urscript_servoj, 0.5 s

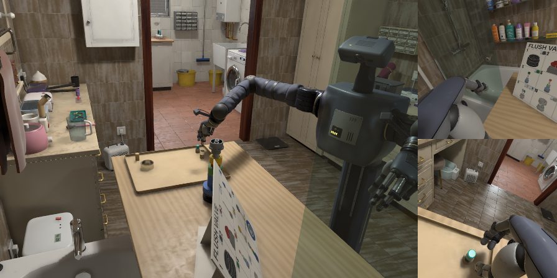R joints 95 86 -107 110 53 -99 143, 409 -562 68, 20 -9 -98, -39 -92 0, 28, tips 15 25 124, 24 68 125, 6 68 125, -10 40 66, -21 39 59. L joints 88 81 -65 125 59 -73 83, 529 341 292, 41 -26 -88, -83 -51 -23, 96, tips 15 13 123, 24 -105 124, 6 -106 125, -10 -40 66, -21 -39 59. Torso joints 671. Base. Camera 1275 635 727, -55 -73 -40, -81 59 4
servoj([1.6578, 1.4978, -1.8749, 1.9236, 0.9289, -1.7342, 2.4934]) # right
rq_move(181) # right
set_thumb([0.015, 0.025, 0.124]) # right
set_index([0.024, 0.068, 0.125]) # right
set_middle([0.006, 0.068, 0.125]) # right
set_ring([-0.010, 0.040, 0.066]) # right
set_little([-0.021, 0.039, 0.059]) # right
servoj([1.5360, 1.4106, -1.1383, 2.1768, 1.0382, -1.2718, 1.4453]) # left
rq_move(0) # left
set_thumb([0.015, 0.013, 0.123]) # left
set_index([0.024, -0.105, 0.124]) # left
set_middle([0.006, -0.106, 0.125]) # left
set_ring([-0.010, -0.040, 0.066]) # left
set_little([-0.021, -0.039, 0.059]) # left
set_torso([0.671])
set_base([0.000, 0.000, 0.0000])

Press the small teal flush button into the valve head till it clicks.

servoj([1.6072, 1.4395, -1.8941, 1.8386, 0.9218, -1.6634, 2.5146]) # right
rq_move(211) # right
set_thumb([0.015, 0.031, 0.124]) # right
set_index([0.024, 0.063, 0.125]) # right
set_middle([0.006, 0.063, 0.125]) # right
set_ring([-0.010, 0.040, 0.067]) # right
set_index([0.024, -0.105, 0.125]) # left
set_ring([-0.010, -0.041, 0.065]) # left
set_base([0.000, 0.000, 0.0003])
